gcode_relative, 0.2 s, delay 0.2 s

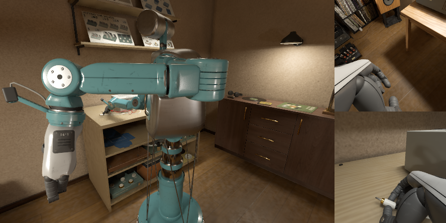R 543 -570 819, 66 -13 -74, -19 -98 0, 3, tips 17 33 107, 18 57 109, 6 43 74. L 335 593 1028, 43 -33 -84, 38 -78 50, 12, tips 17 -28 106, 17 -66 108, 6 -44 74. Base. Camera 122 910 1276, -10 -95 -29, -100 10 1

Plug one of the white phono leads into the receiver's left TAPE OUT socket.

T1 G91 G1 X-0.2 Y-0.1 Z-0.5 A0.0 B0.0 C0.0 S0.0
T1 M100 (thumb) 0.4 6.7 -4.4
T1 M100 (index) 0.8 -5.6 -4.2
T1 M100 (middle) 0.0 0.0 -1.0
